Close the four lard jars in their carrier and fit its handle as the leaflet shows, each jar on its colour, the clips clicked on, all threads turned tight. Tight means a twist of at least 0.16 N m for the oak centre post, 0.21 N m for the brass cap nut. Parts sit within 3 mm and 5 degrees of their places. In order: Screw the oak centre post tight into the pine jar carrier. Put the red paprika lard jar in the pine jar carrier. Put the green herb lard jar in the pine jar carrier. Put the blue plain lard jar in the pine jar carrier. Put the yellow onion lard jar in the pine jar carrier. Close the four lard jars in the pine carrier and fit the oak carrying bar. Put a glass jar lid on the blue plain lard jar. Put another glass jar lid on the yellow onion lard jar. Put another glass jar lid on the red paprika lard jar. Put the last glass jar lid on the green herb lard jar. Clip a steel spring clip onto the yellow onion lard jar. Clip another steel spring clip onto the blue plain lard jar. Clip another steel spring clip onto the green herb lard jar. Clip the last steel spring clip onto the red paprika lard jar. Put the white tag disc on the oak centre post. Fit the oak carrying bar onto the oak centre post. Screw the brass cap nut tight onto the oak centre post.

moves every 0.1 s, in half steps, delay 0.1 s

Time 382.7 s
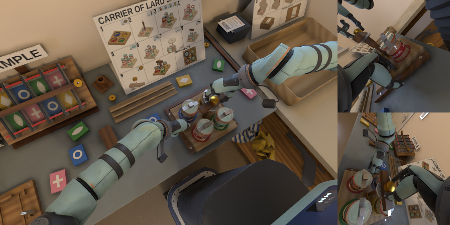C566 R542619317501600501400501505020t512516605i512562606m505536558e636585334 L518656301519598512417522448022t513485604i513436605m506464562e453591230

R500498500497408499500e473502505
R500496500497410499500
R501496497498424501500
R501498497498442501500
R499498498499466498500 Li500504501
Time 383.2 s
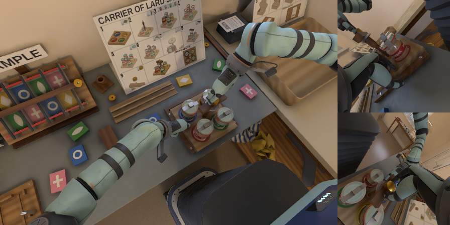C566 R542619317500600500429500430020t512516605i512563606m505536562e629585335 L518656301519598512417522448022t513485604i513436605m506464562e453591230

hold
R502496499
hold
hold
hold
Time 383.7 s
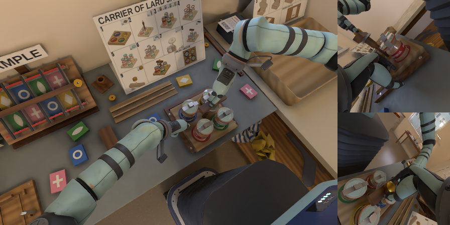C566 R542619317500600500440500420020t512516605i512563606m505536562e625585336 L518656301519597512417522448022t513485604i512437606m506464562e453591230

Rt500506500i500494500
hold
Ri500494500 L502510499
Rt501503499i501496499 Li501503499
Rt501507498i501492498m500500498
Rt501508498i501491498m500500497
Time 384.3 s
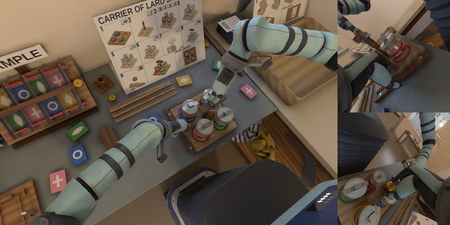C566 R542619317501600500440500420013t512521604i513558606m505536562e625585336 L519656301519597512417522448022t513485604i513437605m506464562e453591230

R502498499501502502500
Rm500500497
R502498499501504502500m500500497
R502498499501506502500 Li501503501
R502498499500506500500m500500497
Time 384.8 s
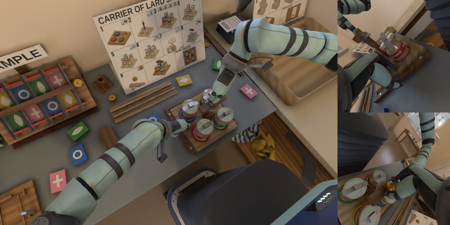C566 R542619317499600500438500421012t512522604i513557605m506536557e626585336 L519656301519598512417522448022t513485604i513437605m506464562e453591230

R502498499500506500500
R502496499500518500500
R502496499500538500500m500501498
R502498499500556500500 L501508497
R500498500500574500500e536502494
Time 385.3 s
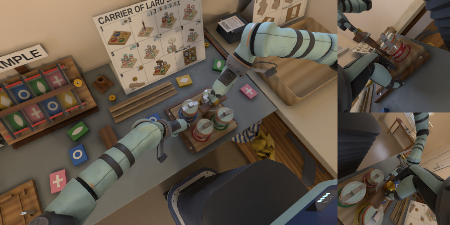C566 R542619317500600501422500437012t512522604i513557605m506537554e630585335 L518656301519598512417522448022t513485604i513437606m506464562e453591230

R502498499500584500500
R502498499501588502500
R502498499501588502500e503504498
R499498498500586500500 L501510497
R499498498500586500500 Li500502500
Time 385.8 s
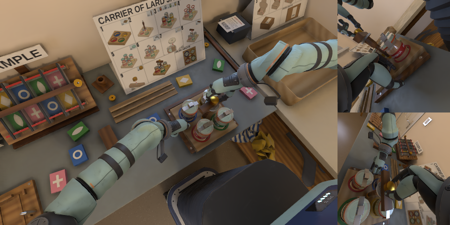C566 R542619317500600501401500513012t512522604i513557605m506537553e636585334 L518656301519598512417522448022t513485604i513437606m506464562e453591230

R500498500501588502500
R500498500501580502500
R499496498502566499500 Li501502499
R499496498502544499500
R500496500502518499500
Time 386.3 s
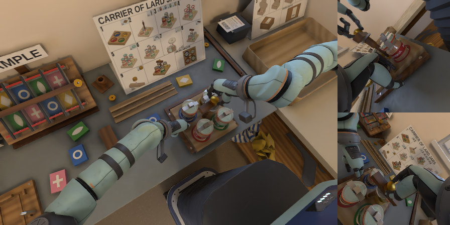C566 R542619317499600500434500575013t512521604i513556605m506537553e624584336 L518656301519598512417522448022t513485604i513436605m506464562e453591230

hold
Rt503506499i501496499
Rt502504499i500497499m500500501
R502496499502510499500m500500502 Li500503501
R501498497500526500500m500500503
R499498498499536498500
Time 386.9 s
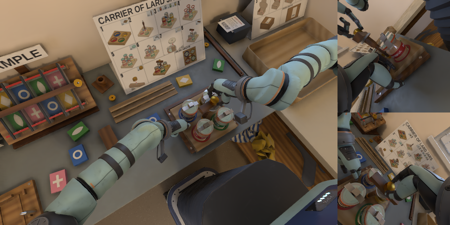C566 R542619317500600501439499580013t512521604i513557605m506537554e620583337 L518656301519598511417522448022t513485604i513436605m506464562e453591230

R500496500499538498500 Li501503501
R500496500500530500500e471482502
hold
L502508499i501504500
hold
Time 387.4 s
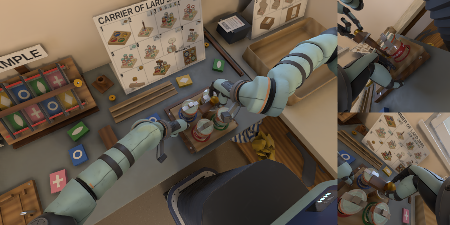C566 R542619317500600500463500593013t512521604i512557605m506537556e612579337 L518656301519598512417522448022t513485604i513436606m506464562e453591230

hold
R502496499500496500500t501502500i500498500
R502496499500490500500t500501500i500501500
R502498499500472500500t500499500
R503498501500450500500t500498500i500501500 Li500504499
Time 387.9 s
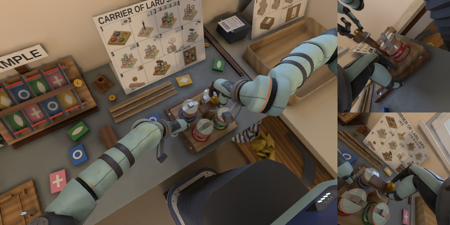C566 R542619317500600500459500591014t512520604i512558605m506537556e613580337 L518656301519598512417522448022t513485604i513436606m506464562e453591230

R503498501500428500500t500497500i500502500
R503498501500412500500t500497500i500503500
R502498499499404503500i500504500m500500501
R502498499499406503500m500499504
R501498502499420503500 L499510498
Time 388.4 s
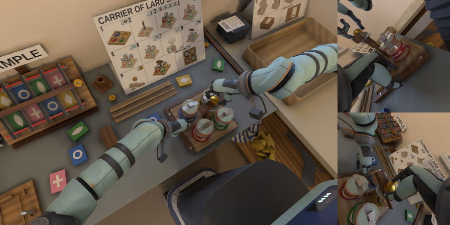C566 R542619316501600501410501543019t512517604i512561605m506537556e631586335 L519656301519598511417522448022t513485604i512437605m506464562e453591230

R498496501499440503500t500499500m500500504
R499498498498466501500
hold
R500498500m500500501 Li501503501
hold
